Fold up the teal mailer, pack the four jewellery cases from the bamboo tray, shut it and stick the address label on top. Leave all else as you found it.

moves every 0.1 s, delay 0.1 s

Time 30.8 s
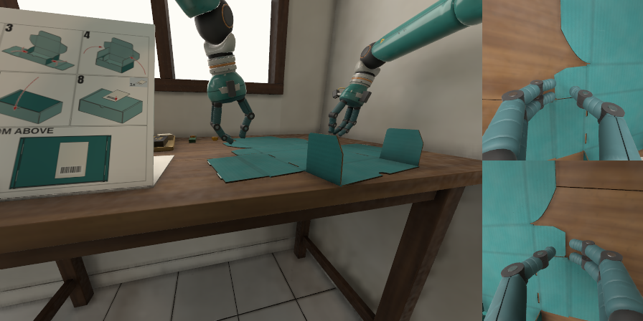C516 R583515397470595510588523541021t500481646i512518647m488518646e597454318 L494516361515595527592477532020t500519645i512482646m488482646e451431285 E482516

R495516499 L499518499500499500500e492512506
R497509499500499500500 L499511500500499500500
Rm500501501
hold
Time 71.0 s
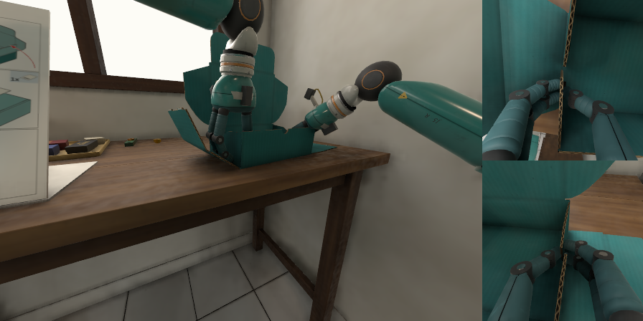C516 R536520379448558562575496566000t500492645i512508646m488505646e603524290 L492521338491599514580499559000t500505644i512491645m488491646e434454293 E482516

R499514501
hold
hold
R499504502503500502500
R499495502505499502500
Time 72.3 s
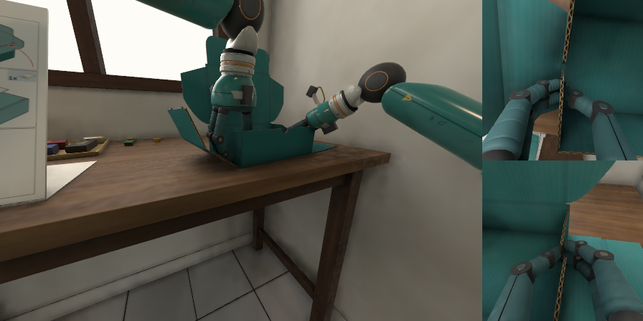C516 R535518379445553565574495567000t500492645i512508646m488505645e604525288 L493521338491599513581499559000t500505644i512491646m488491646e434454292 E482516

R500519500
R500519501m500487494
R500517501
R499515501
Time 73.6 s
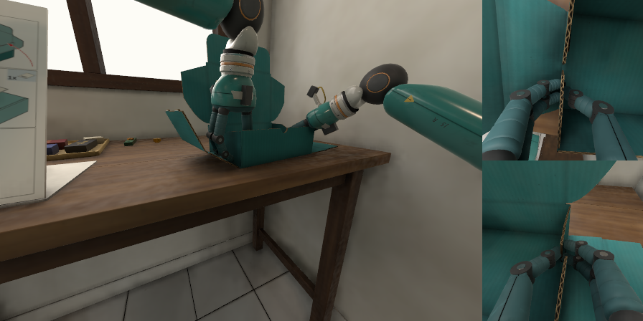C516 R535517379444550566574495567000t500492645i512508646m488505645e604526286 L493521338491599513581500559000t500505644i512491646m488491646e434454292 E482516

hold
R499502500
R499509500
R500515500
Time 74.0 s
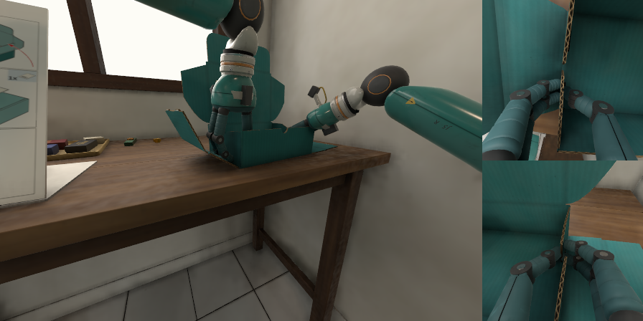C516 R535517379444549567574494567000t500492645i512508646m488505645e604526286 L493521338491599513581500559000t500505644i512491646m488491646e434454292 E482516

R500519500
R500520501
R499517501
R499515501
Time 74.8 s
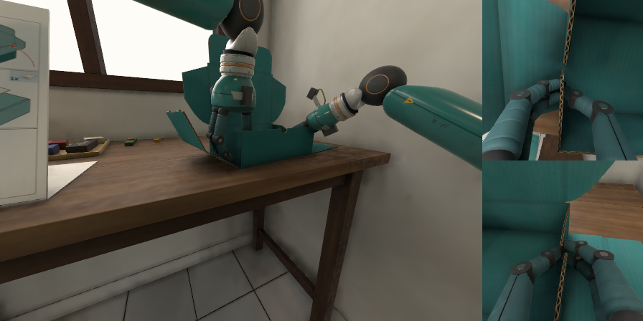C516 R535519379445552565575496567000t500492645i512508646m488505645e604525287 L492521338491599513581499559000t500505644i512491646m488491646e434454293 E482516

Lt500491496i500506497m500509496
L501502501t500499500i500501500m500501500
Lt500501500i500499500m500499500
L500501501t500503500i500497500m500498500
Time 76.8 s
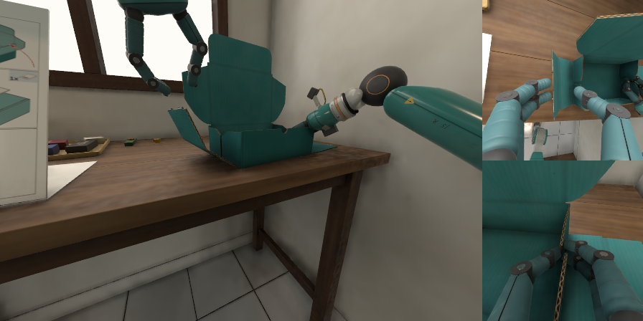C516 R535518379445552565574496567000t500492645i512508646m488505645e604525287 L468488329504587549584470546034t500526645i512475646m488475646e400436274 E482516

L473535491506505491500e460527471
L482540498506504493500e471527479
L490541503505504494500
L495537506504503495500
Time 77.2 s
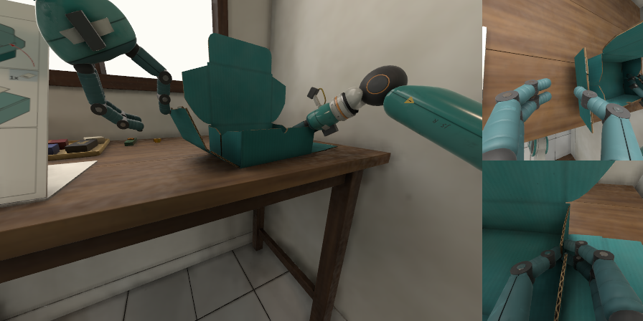C516 R535518379445552565574496567000t500492645i512508646m488505645e604525287 L457502326518580557582456536035t500526645i512475646m488475646e381447261 E482516

L498523505503502497500
hold
hold
hold
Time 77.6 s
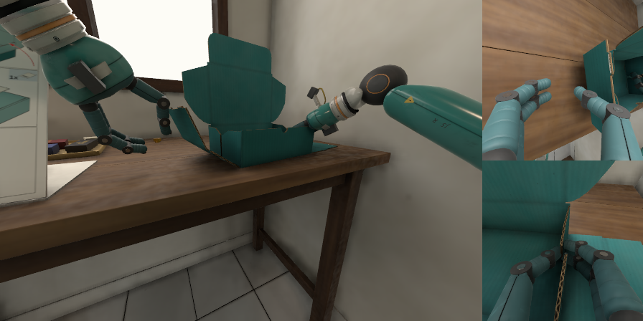C516 R535518379445552565574495567000t500492645i512508646m488505645e604525287 L457510327523577559581451532035t500526645i512474646m488475646e377454259 E482516

hold
hold
L500501502
L500501503
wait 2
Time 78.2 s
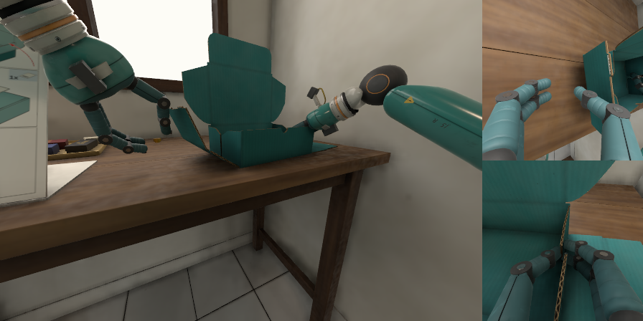C516 R535518379445552565575495567000t500492645i512508646m488505645e604525287 L457510328523577559581451532035t500526645i512474646m488475646e378454260 E482516

hold
L510500508501500499500
L519500515502501498500
L522499519504502497500
L522498520505503496500e512506515
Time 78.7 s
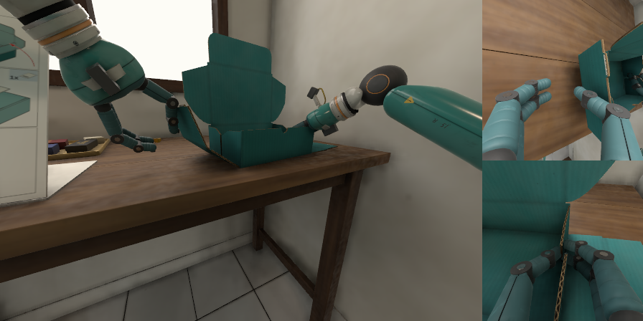C516 R535518379445552565574496567000t500492645i512508646m488505645e604525287 L461510331524576560581450531035t500526645i512474646m488475646e380456263 E482516

L522496519506503495500e511506513
L522495519506503496500e511506513
L522495519504502498500e514504515
L522495518503501499500e516503516
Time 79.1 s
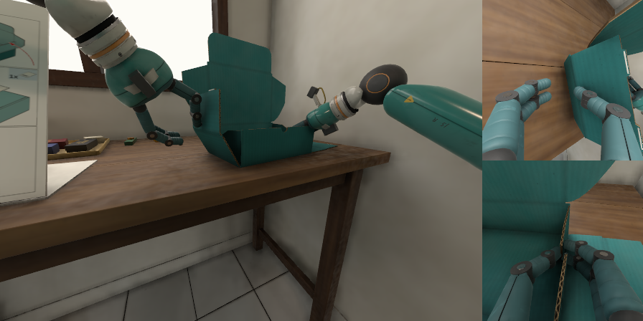C516 R535518379445552565575495566000t500492645i512508646m488505645e604525287 L470508339531569565579443523034t500526645i512474646m488475646e385458269 E482516

L521495517504501501500e518501516
L520498516503500502500t500501500
R499513501 L518497517503499503500t500502501
L518500515503499505500
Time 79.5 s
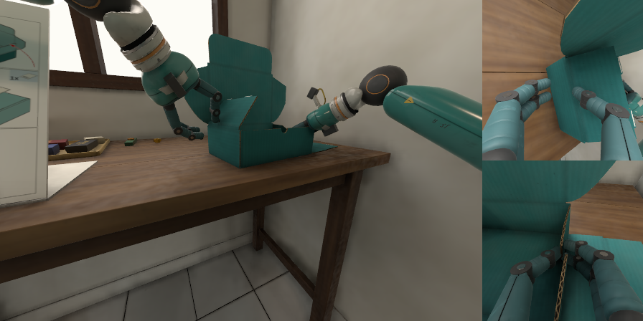C516 R535518379445552565575495566000t500492645i512508646m488505645e604525287 L479506346531566568579442519030t500522644i512474646m488475646e393459276 E482516

L514503512504498507500t500507502
L509504509503497509500t500505501
L505504506502495511500t500504501
L503504505502494512500
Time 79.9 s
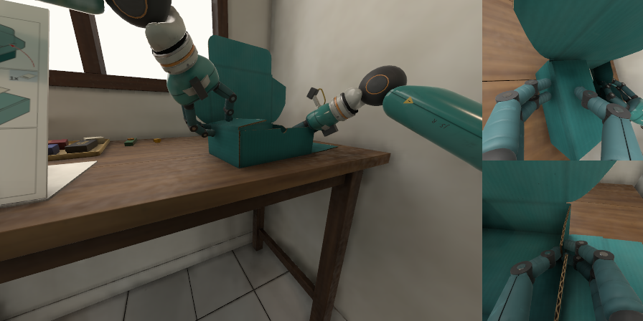C516 R535518379445552565575496566000t500492645i512508646m488505645e604525287 L484505351524565572584449519036t500528645i512474646m488475646e401459282 E482516

L503505504501493512500t500501501
L503505503499492512500t500496499i500502500m500501500
L503506503498490513500t500492498i500504499m500504499e534489512
L503507502498489513500
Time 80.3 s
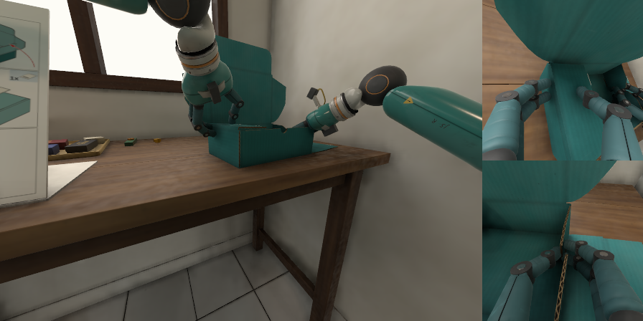C516 R535518379445552565575496566000t500492645i512508646m488505645e604525287 L485507352505567574589463527038t500530646i512475646m488475646e412456287 E482516

L503508501497489513500
R499512500 L504510501495488513500t500495499i500503500m500503500
L504512500495488512500m500504500
L503512500495489510500i500503500m500504500
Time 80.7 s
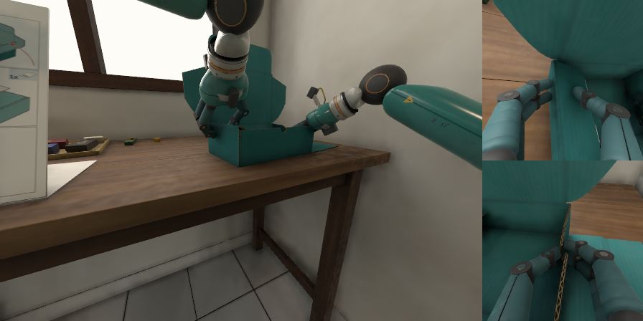C516 R535518379445552565575496566000t500492645i512508646m488505645e604525287 L486509352480568570588482543030t500524645i512478646m488477646e428453292 E482516

L503512499494489509500t500497500i500505499m500506499
L503510499494490508500t500496500i500505499
L502507500496494505500
Lt500498500i500502500
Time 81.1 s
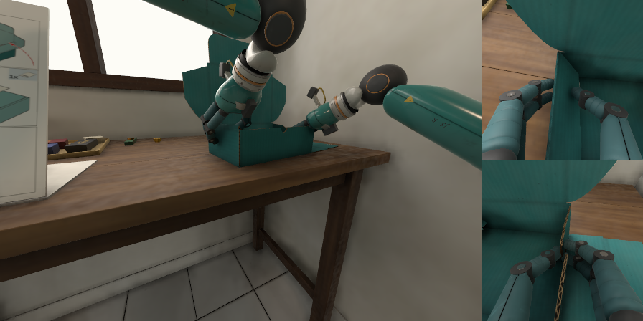C516 R535518379445552565575496566000t500492645i512508646m488505645e604525287 L486513351459569560581498558024t500521644i512480646m488480646e442455293 E482516

Lt500501500i500501500m500502500
Lm500501500
Rt500523486i500481491m500484492 L501503501t500502501i500499500
R500514499503499501500t500528482i500477488m500480489 L497508500499500500500
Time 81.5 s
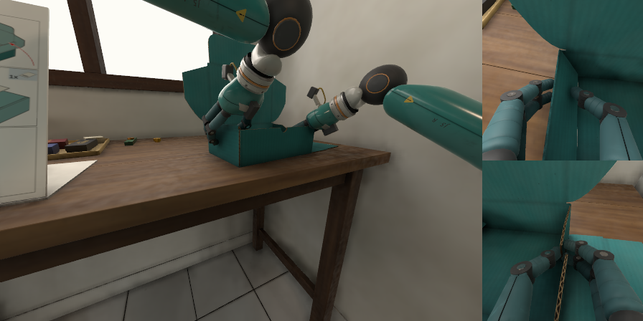C516 R535518379445552565575496566000t500492645i512508646m488505645e604525287 L486513351457569558580500559024t500521644i512481646m488480646e443455294 E482516

R500515499502499500500 L494512499499499501500m500501500
R500515499 L494513500500499501500m500499500
R500514499503499500500 L496513500501499501500t500499500i500503501m500502501
L497510500t500495499i500501500m500502500
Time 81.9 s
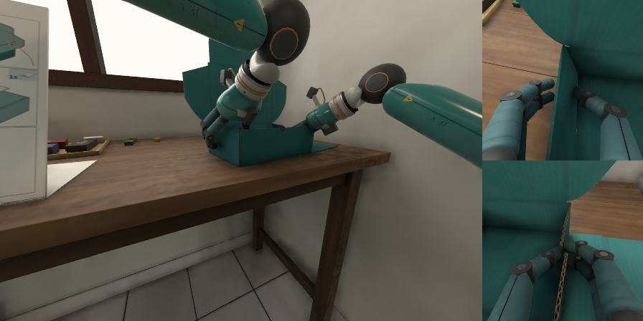C516 R535518379446553565575496566000t500492645i512508646m488505645e605525288 L485516350456568558580501560027t500525646i512480646m488481646e443457294 E482516

Lt500486496i500507498m500508498
Lt500476491i500513495m500514495
Lt500474489i500515494m500515494
L497501501498500500500t500471485i500517492m500519491
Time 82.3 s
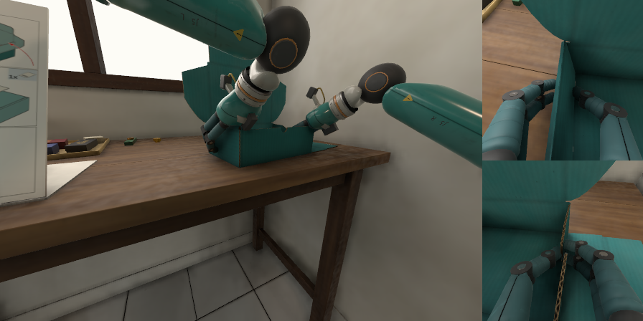C516 R535518379446554565575495566000t500492645i512508646m488505645e605524288 L485518350455568558580501560019t500521645i512485645m488485645e443458294 E482516

L498499501t500473486i500515493
L499498502499500499500t500473486i500517493m500519492
L500497502
hold
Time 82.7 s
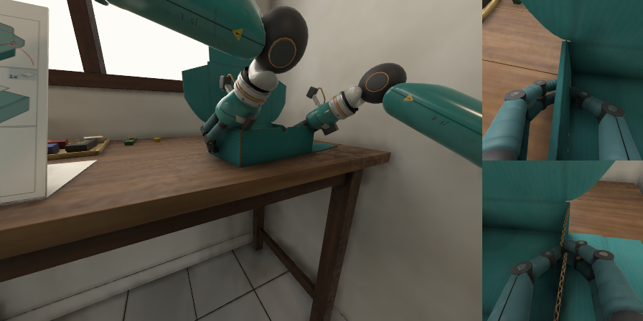C516 R535518378445554564574495567000t500492645i512508646m488505645e605524288 L485518350455569557580502560011t500516643i512488643m488488644e443458294 E482516

L500499502
L499502501501500500500
L499504501502500501500t500476488i500515494
L500505501502500502500t500477489i500513495m500516493
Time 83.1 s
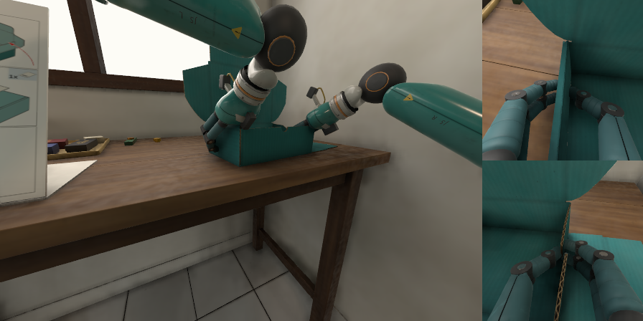C516 R535518379445554564574496567000t500492645i512508646m488505645e605524288 L485518350456569557580502560010t500516643i512489643m488488644e443458294 E482516

L500505501503500502500t500479490i500512496m500514494
L500507501503500502500t500481491i500511496m500513495
L499508501502500502500t500483492i500510497m500512496
L499510501503500502500t500484493i500509497m500511496
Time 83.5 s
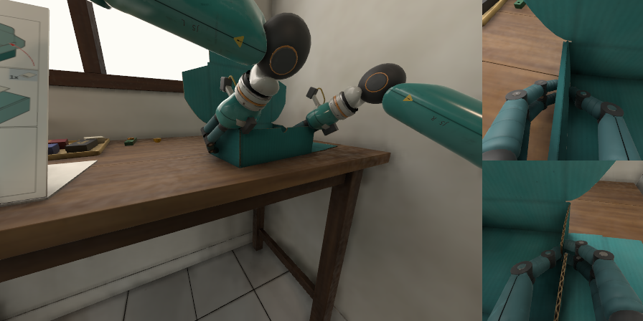C516 R535518379446554565574495567000t500492645i512508646m488505645e605524288 L484519350453565560580502561010t500515643i512489644m488489644e444458294 E482516

L500511501t500485494i500508498m500510497
L499512501503501502500i500507497m500508497
L499513500504501503500t500487495i500506498m500508498
L499513500t500490495i500505498m500507498
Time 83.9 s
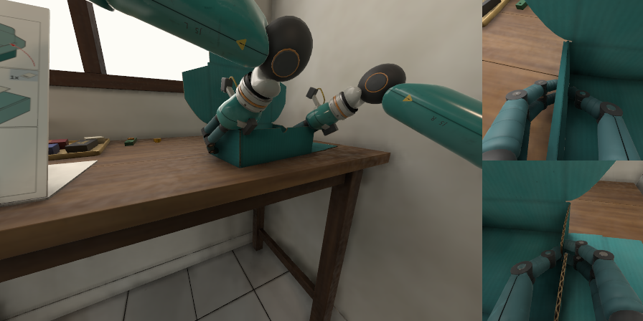C516 R535518379446554564574495567000t500492645i512508646m488505645e605524288 L484519350453565560579501561009t500514643i512489644m488488644e444459294 E482516

Lt500492497i500504499m500505499
Lt500494498i500503500m500504499
Lt500496498i500502500m500503499
Lt500495498i500503499m500505499
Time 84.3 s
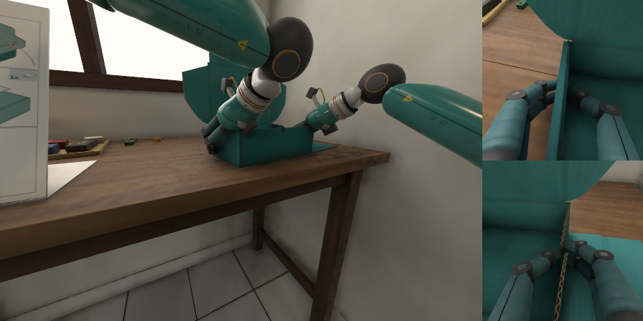C516 R535518379446554564574495567000t500492645i512508646m488505645e605524288 L484519350452565559579502562008t500513643i512488644m488488645e445459294 E482516

Lt500497499i500502500m500504500
L499513500t500498500i500501500m500503500
L499515500506502504500t500499500m500502500
L499518500t500501501i500500501m500501500
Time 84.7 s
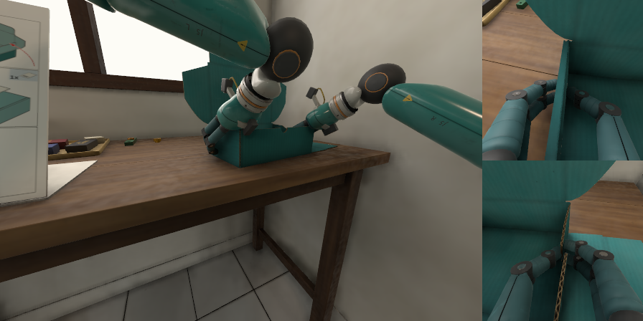C516 R535518379446554564574495567000t500492645i512508646m488505645e605524288 L485519350452565559579502562009t500513644i512487645m488487646e445459294 E482516

L499518500506502504500t500502501i500499501m500501500
Lm500501500
Lt500504501i500499500m500499500
Lt500503501i500499500
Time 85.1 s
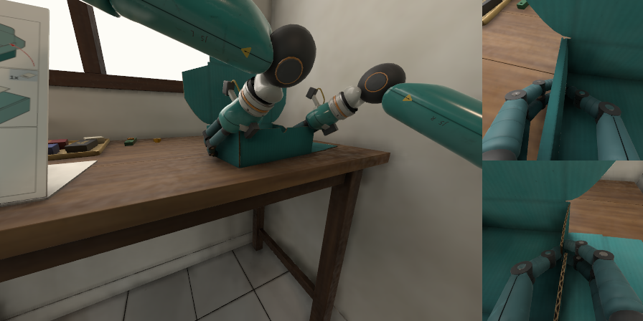C516 R535518378446554564575496566000t500492645i512508646m488505645e605524288 L485520350451564559578502563013t500514644i512485647m488484647e446460294 E482516

hold
hold
hold
R500501502500500500500 L500501502500500500500m500502499
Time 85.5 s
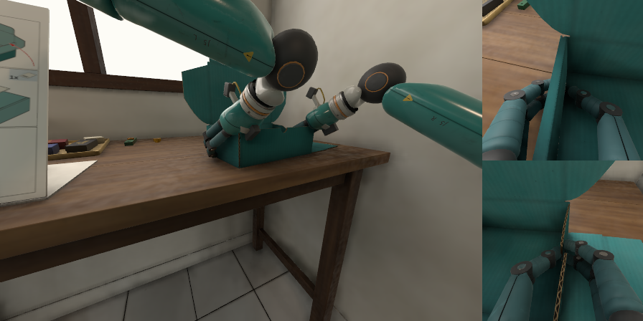C516 R535518378446554565575495566000t500492645i512508646m488505645e605524288 L485521350450563560578502563017t500517645i512483647m488483647e447460294 E482516

hold
Li500501500
hold
Lm500502500
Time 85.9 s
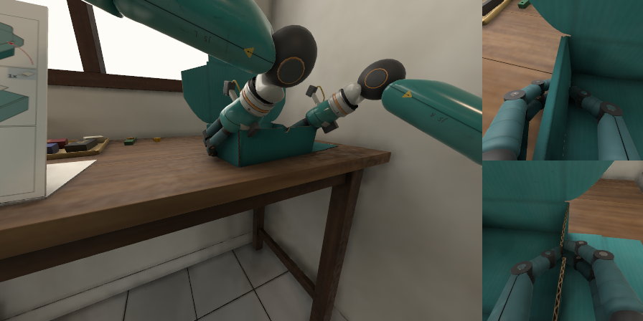C516 R535518378447555564575496566000t500492645i512508646m488505645e605523289 L485520350450564559577502563017t500518646i512483647m488483647e447460294 E482516

L500504500m500503500
L499506499503502501500t500499500
L499509498504503502500m500503499
L498511497504503503500
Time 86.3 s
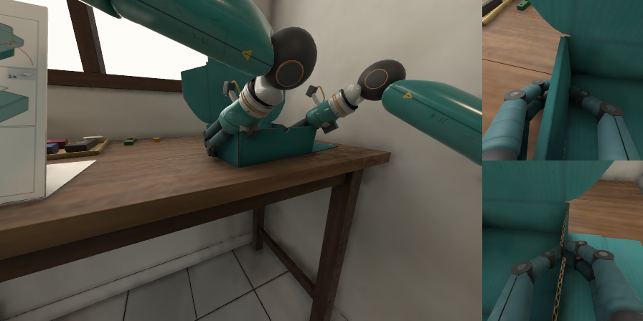C516 R535518378447555564575496566000t500492645i512508646m488505645e605524288 L485521351451562561578501562018t500517646i512483647m488483647e446460294 E482516

L497513497504503503500i500502499m500504499
L497513497504503502500m500504499
hold
hold
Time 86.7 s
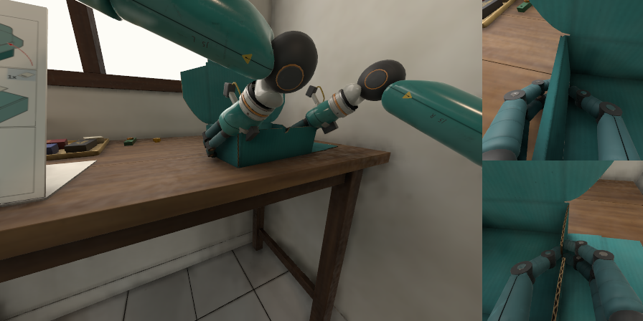C516 R535518378447555564575496566000t500492645i512508646m488505645e604524288 L485521350450561561578502562017t500517646i512484647m488483647e447460294 E482516

L498515497506503503500
L498517497507504503500
L498518497506504503500
Lm500504499
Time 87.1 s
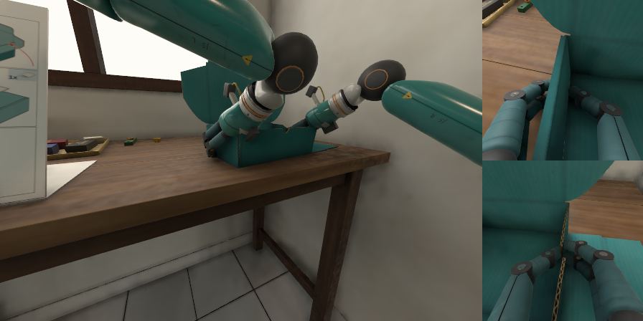C516 R535518378447555564575496566000t500492645i512508646m488505645e605524289 L485521351450561561578502562016t500517646i512484646m488484646e447461294 E482516

hold
Lt500499499
Li500502500
hold
L498517497t500502500i500499500m500501500
L498512497504503502500t500503500
L498506498502504500500i500498500m500500499
L498498498499505496500m500499500
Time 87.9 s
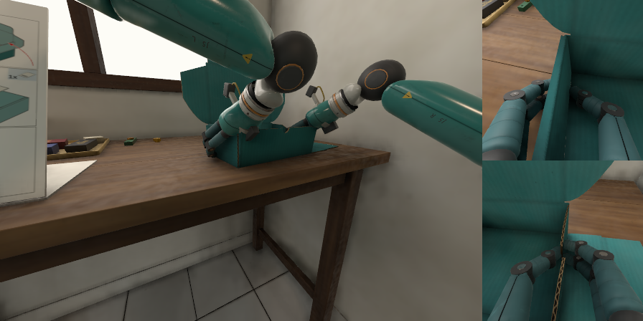C516 R535518378447555564575496566000t500492645i512508646m488505645e605524288 L484521350450562560578503562019t500519645i512483647m488484646e447460294 E482516

R500504501 L499491499497506492500
Lm500501500
L500498500t500497499i500504498m500505498
Lt500489496i500511496m500512496
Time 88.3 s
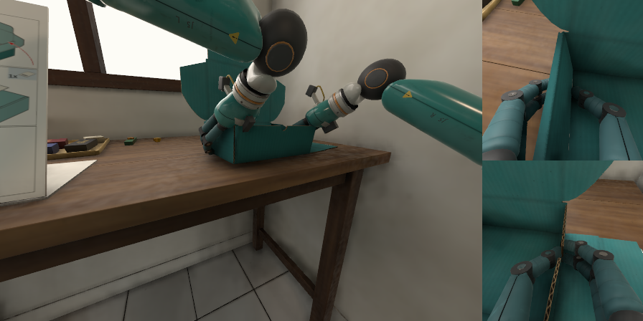C516 R535518378447555564575496566000t500493645i512508646m488505645e605523289 L484519350456567560580500559026t500521646i512479647m488478648e442458294 E482516

Lt500480492i500518493m500519493
Lt500473486i500526489m500527488
L501499499t500477487i500528487m500530486
L502497499500504497500t500483491i500529486m500531485
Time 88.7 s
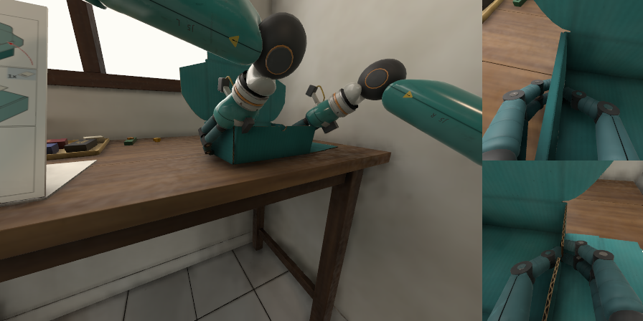C516 R535518378447555564575496566000t500493645i512508646m488505645e605524288 L484519350454566559580501561006t500505639i512484646m488482646e442458294 E482516

L504496499t500487493
L504496499500505496500
L505497499t500487493
Li500527486
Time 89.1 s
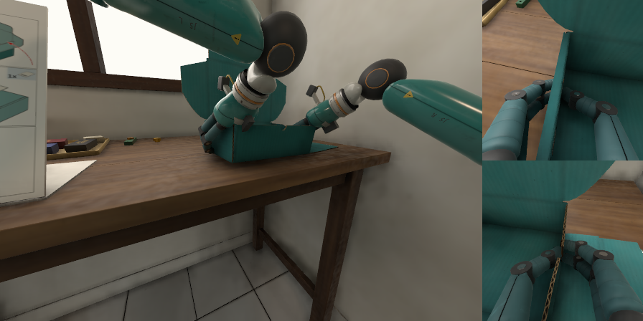C516 R535518378447555564575496566000t500493645i512508646m488505645e605524288 L483518350453567558579502562003t500505640i512485646m488483646e443458294 E482516

L505499499m500529485
L504501499501506496500t500488493
L504503498502506497500t500491495i500521490m500523489
L504504498503505497500t500497498i500507497m500508497
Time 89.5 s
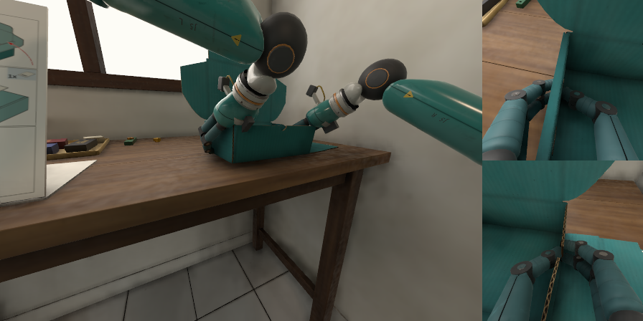C516 R535518378447555564575496566000t500493645i512508646m488505645e605523288 L483519350453566558579502561003t500505640i512485646m488484646e443458294 E482516

L504504499503505498500t500501500i500499500m500499500
L504504499504505499500
L503504500504504500500
L502504500504503500500t500499500i500504499
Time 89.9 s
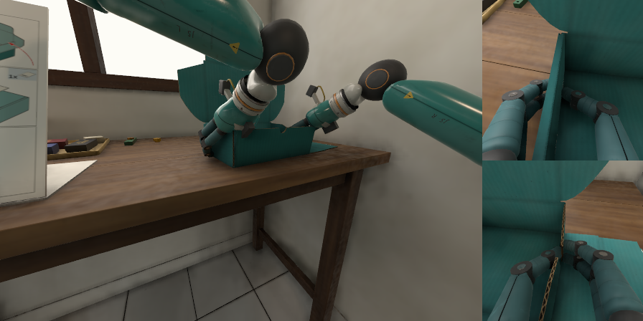C516 R535518378447555565575495566000t500493645i512507646m488505645e605524288 L484520350454564562581500559010t500506640i512480647m488479647e443459294 E482516

L501505500504502501500t500509505i500503499m500503499
L501506500t500505503i500506498m500506498
L501507500503502502500t500499500i500509497m500509497
Lt500493497
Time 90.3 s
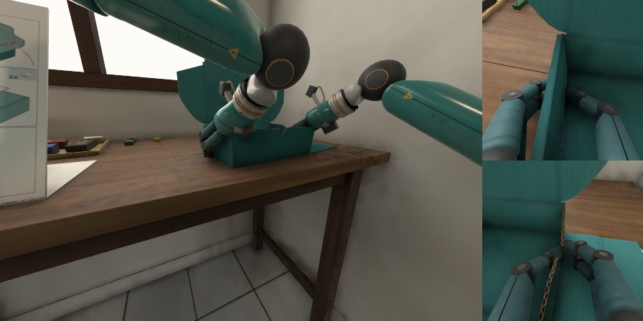C516 R535518378447555564575495566000t500493645i512507646m488505645e605524288 L484521350455562564581499559016t500512644i512480647m488479647e443459294 E482516

Lm500508498
hold
L501506500t500497499
Lt500499499
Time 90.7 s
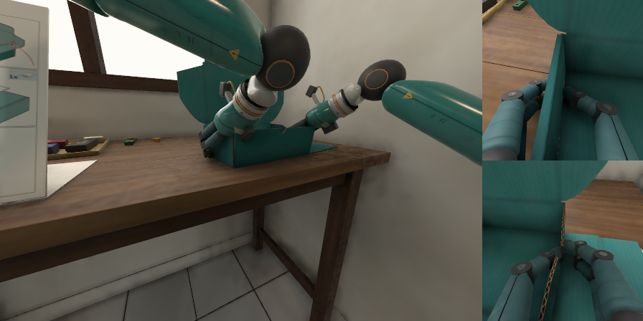C516 R535518378447555564575495566000t500493645i512507646m488505645e605524288 L484521350454562564581500559011t500508642i512480647m488479647e443459294 E482516

Li500507498m500507499
Lm500506499
L501509500504501501500t500499500
Rm500478488 L501512500505502502500
Lt500500501i500508498m500508498
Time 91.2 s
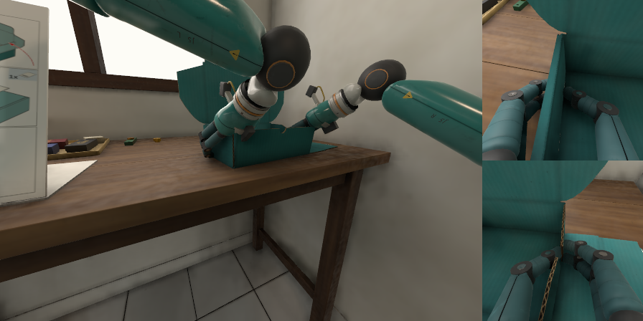C516 R535518378447555564575495566000t500493645i512507646m488505645e605524288 L484521350454562564581500559012t500509642i512480647m488479647e443460294 E482516

L501512500504502502500m500507498
Lt500501500i500507498
Lt500501500i500506498m500506498
Lt500502501i500505499m500505499
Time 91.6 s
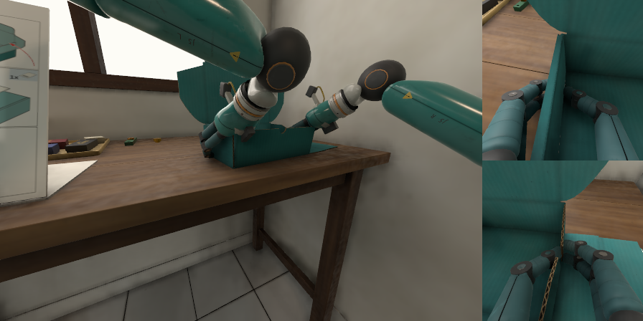C516 R535518378447555564575495566000t500493645i512507646m488505645e605524289 L484521350454561564581500559013t500509643i512480647m488479647e443460294 E482516

Li500506498
L501513500t500498499i500508497m500508498
L501515500505502503500t500498499i500507498
L501517500506502504500m500507498
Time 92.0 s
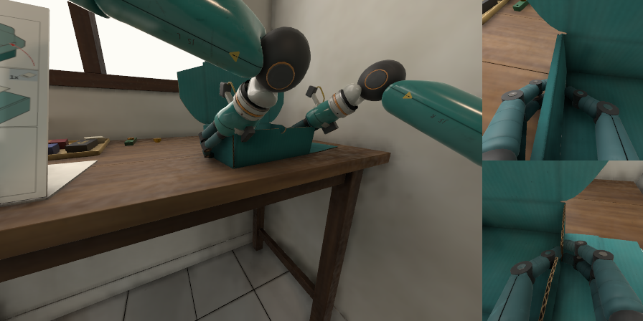C516 R535518378447555564575495566000t500493645i512507646m488505645e605524289 L484521350454561564581499559014t500511644i512480647m488479647e443460294 E482516

L501518500i500507498
Lt500498499i500508498m500508498
hold
Lt500497498i500509497
Lt500497499m500509498
Lt500497499
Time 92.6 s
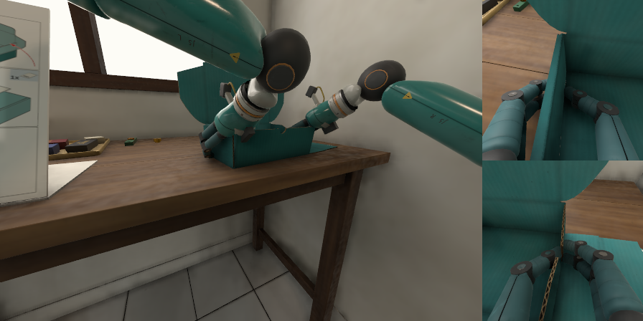C516 R535518378447555564575495566000t500493645i512507646m488505645e605524289 L484521350454561564581500559013t500510643i512480647m488479646e443460294 E482516

L501517500i500507498m500507498
L501512500504502502500t500499500i500502500m500502500
L501507500502502500500t500501500i500499500m500499500
L501498500499503496500t500502500
